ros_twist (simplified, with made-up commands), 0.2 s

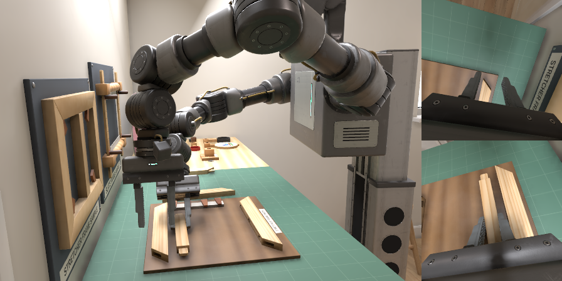R 510 262 28, -8 64 -76, 99 13 0, 27. L 537 443 123, -2 17 -98, 99 13 0, 45. Base. Camera 434 1032 388, -1 -98 -19, -100 1 -3

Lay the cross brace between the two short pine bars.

right_twist: {linear: {x: -0.002, y: 0.003, z: -0.002}, angular: {x: 0.00, y: 0.00, z: 0.00}}
right_gripper: {position: 0.000}
left_twist: {linear: {x: 0.000, y: 0.000, z: 0.000}, angular: {x: 0.00, y: 0.00, z: 0.00}}
left_gripper: {position: 0.045}
cmd_vel: {linear: {x: 0.000, y: 0.000}, angular: {z: 0.00}}
